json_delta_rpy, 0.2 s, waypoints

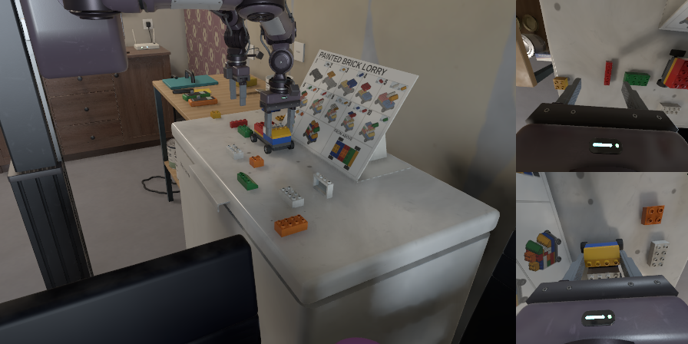R 537 -81 69, 0 0 -100, -100 1 0, 62. L 519 186 96, 0 0 -100, -2 -100 0, 76. Base. Camera 6 -997 475, 40 79 -46, 89 -45 0

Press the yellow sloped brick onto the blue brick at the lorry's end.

{"right": {"position": {"x": -0.4, "y": -1.6, "z": -2.9}, "rotation": {"roll": 0.1, "pitch": 0.1, "yaw": 0.0}, "grip": 0.47}, "left": {"position": {"x": 2.4, "y": -0.3, "z": -0.9}, "rotation": {"roll": 0.1, "pitch": 0.1, "yaw": 0.0}}}
